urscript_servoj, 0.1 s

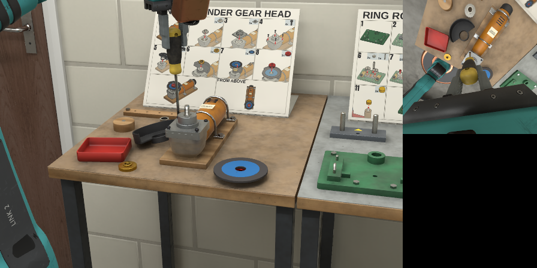R joints 33 -16 99 0 97 115, 411 -231 263, 0 0 -100, 52 -85 0, 31. Camera -780 -347 532, 92 5 -38, 4 -100 -3
servoj([0.5836, -0.2798, 1.7255, -0.0009, 1.6931, 2.0094])
rq_move(183)

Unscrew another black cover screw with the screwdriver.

servoj([0.5843, -0.2806, 1.7298, -0.0003, 1.6900, 1.4768])
rq_move(205)
